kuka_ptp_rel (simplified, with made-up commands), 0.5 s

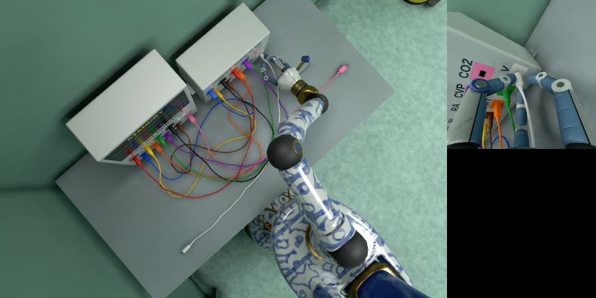R joints 2 73 -46 101 154 79 46, 662 -272 55, 96 0 -29, -29 0 -96, 22, tips 0 -18 147, 16 9 146, -17 10 146. Torso joints 568. Base. Camera 454 126 1274, 6 -5 -100, -66 -75 0

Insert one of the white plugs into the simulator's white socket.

PTP_REL {A1 0.17, A2 -0.34, A3 -0.07, A4 1.21, A5 -0.29, A6 1.00, A7 -0.45}
GRIP(22.4)
